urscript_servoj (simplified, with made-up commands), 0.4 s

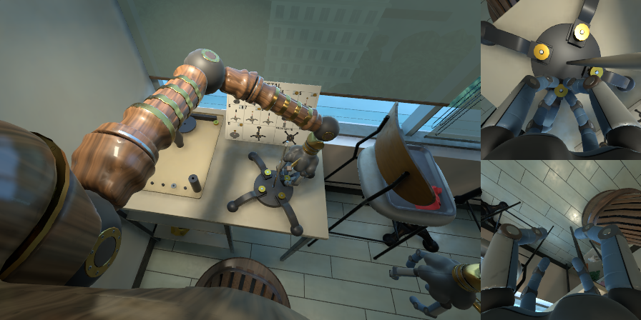R joints 107 89 -128 135 60 -65 -55, 303 -500 933, 0 0 -100, 0 100 0, 80, tips 0 -50 179, 50 0 179, 0 50 179, -50 0 179. L joints 7 84 -115 88 95 -79 7, 555 -41 932, -21 23 -95, -27 92 28, 23, tips 0 20 179, 20 2 180, 4 -23 177, -24 1 177. Torso joints 470. Base. Camera 100 18 1702, 52 17 -84, 31 -95 0
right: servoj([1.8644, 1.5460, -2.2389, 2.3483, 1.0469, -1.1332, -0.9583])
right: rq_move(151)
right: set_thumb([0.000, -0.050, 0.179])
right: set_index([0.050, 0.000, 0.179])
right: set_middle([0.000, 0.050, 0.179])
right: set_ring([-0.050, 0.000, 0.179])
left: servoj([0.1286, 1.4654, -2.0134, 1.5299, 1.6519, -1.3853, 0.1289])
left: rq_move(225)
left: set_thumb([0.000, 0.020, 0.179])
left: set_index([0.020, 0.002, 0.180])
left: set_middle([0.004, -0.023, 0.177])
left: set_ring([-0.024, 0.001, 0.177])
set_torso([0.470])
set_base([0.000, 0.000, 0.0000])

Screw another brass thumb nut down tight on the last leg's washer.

right: servoj([1.8661, 1.5471, -2.2390, 2.3505, 1.0461, -1.1330, -0.9581])
left: servoj([0.1284, 1.4637, -2.0143, 1.5249, 1.6486, -1.3825, 0.1256])
left: rq_move(216)
left: set_thumb([0.000, 0.023, 0.179])
left: set_index([0.024, 0.001, 0.179])
left: set_middle([0.003, -0.027, 0.177])
left: set_ring([-0.027, 0.001, 0.177])
set_base([0.000, 0.000, 0.0002])
